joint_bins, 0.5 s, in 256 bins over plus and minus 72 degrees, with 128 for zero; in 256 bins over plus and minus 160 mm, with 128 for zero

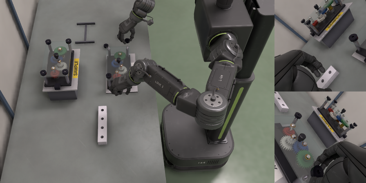R joints 105 46 -108 132 56 -64 76, 444 -86 134, 0 0 -100, 94 35 0, 19, tips 13 22 104, 20 54 106, 5 54 105, -8 35 47, -18 35 43. L joints 120 69 -122 127 65 -57 57, 479 238 152, 0 0 -100, -98 18 0, 32, tips 13 -17 105, 20 -61 105, 5 -61 105, -9 -34 55, -18 -33 50. Torso joints 710. Base. Camera 457 1000 1173, -3 -60 -80, -100 5 0

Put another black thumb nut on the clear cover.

128 128 128 128 128 128 128 13 128 128 128 128 128 128 128 128 128 128 128 128 128 128 128 128 128 128 128 128 128 129 101 128 128 128 128 128 128 128 128 128 128 128 128 128 128 128 128 128 128 128
